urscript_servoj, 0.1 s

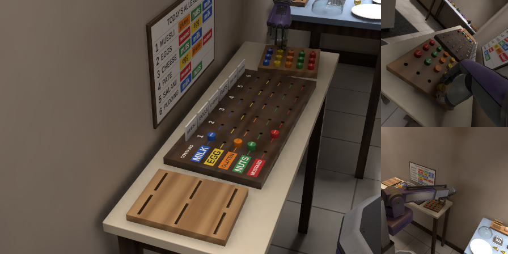R joints 19 78 149 33 -96 -118, 603 -97 39, -1 0 -100, -12 99 0, 24, tips 15 28 122, 24 67 123, 7 68 123, -8 32 78, -18 32 70. Torso joints 687. Base. Camera 278 1533 742, 32 -78 -54, -93 -37 -2
servoj([0.3393, 1.3668, 0.149, 0.5705, -1.6723, -2.0570])
rq_move(188)
set_thumb([0.015, 0.028, 0.122])
set_index([0.024, 0.067, 0.123])
set_middle([0.007, 0.068, 0.123])
set_ring([-0.008, 0.032, 0.078])
set_little([-0.018, 0.032, 0.070])
set_torso([0.687])
set_base([0.000, 0.000, 0.0000])

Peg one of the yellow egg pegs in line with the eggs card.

servoj([0.3389, 1.3610, 0.150, 0.5700, -1.6658, -2.0605])
rq_move(212)
set_thumb([0.015, 0.033, 0.122])
set_index([0.024, 0.062, 0.123])
set_middle([0.007, 0.063, 0.123])
set_ring([-0.008, 0.031, 0.077])
set_little([-0.018, 0.032, 0.071])
